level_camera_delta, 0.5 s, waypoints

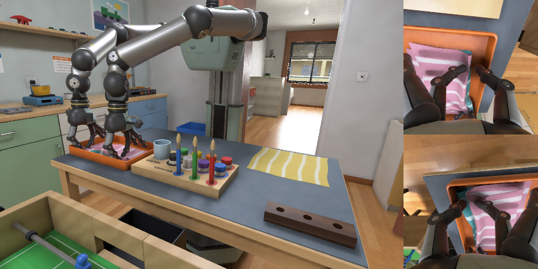R -444 286 767, -2 100 -5, 46 5 89, 14, tips 0 -17 145, 23 102 129, 0 15 147, -23 103 129. L -276 282 681, -2 100 -5, -45 -6 -89, 14, tips 0 17 145, 23 -102 129, 0 -15 146, -23 -102 129. Base. Camera 318, 1 29 96, 100 -2 0

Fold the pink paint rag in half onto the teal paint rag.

R508478504495500503501t500500500i500500500m500500500r500499501 L498478509496500502499t500501500i500500500m500500500r500500500 B500500500
